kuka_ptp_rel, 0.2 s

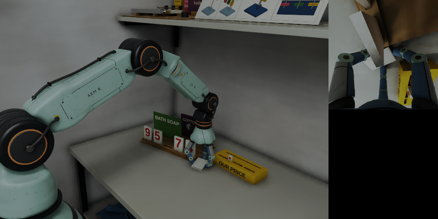R joints 15 57 69 2 50 37, 604 -163 865, 0 1 -100, 59 -80 -1, 52, tips 0 -35 146, 29 17 147, -29 17 147. Torso joints 315. Base. Camera -326 -605 1451, 78 52 -34, 55 -83 0

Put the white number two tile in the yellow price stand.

PTP_REL {A1 0.11, A2 -0.20, A3 0.33, A4 0.02, A5 -0.13, A6 -0.13}
GRIP(48.8)
SET_thumb({thumb_x 0.0, thumb_y 0.2, thumb_z -0.2})
SET_index({index_x -0.3, index_y -0.6, index_z -0.4})
SET_middle({middle_x 0.3, middle_y -0.6, middle_z -0.4})
